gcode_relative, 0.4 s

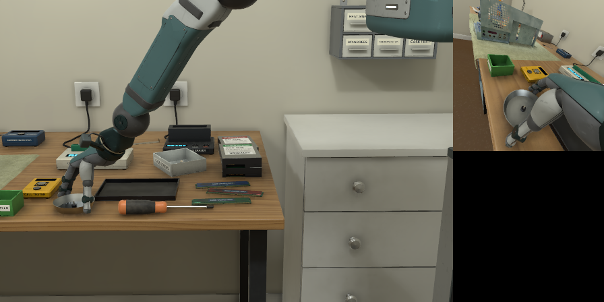R 704 -277 18, 26 22 -94, 64 -77 0, 96, tips 15 -12 123, 21 106 124, 5 106 125. Camera 378 842 444, -1 -96 -27, -100 1 0

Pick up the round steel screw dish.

G91 G1 X0.2 Y-0.6 Z1.3 A0.0 B0.0 C0.0 S88.6
M100 (thumb) 0.0 8.8 1.0
M100 (index) 0.0 -10.3 1.6
M100 (middle) -0.4 -5.6 0.4
